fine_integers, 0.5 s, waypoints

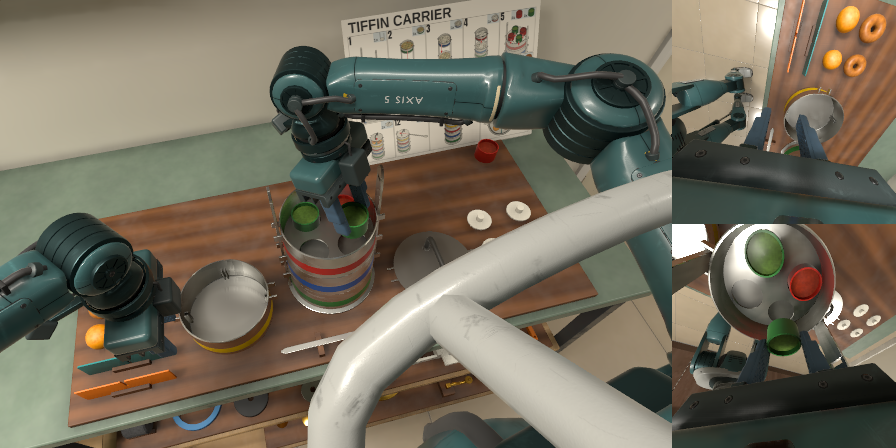R 459 -39 240, -24 -20 -95, 62 -78 0, 44. L 397 247 195, 0 -1 -100, 99 -12 0, 36. Base. Camera 129 99 748, 52 -18 -83, -35 -94 -2
45903,-3865,23963,28333,9901,-4481,4397,39719,24681,19512,23459,20756,-65,3634,0,0,0

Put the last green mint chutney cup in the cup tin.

45884,-3961,20704,28331,9900,-4482,3614,39714,24680,19511,23458,20758,-65,3634,-19,-19,0
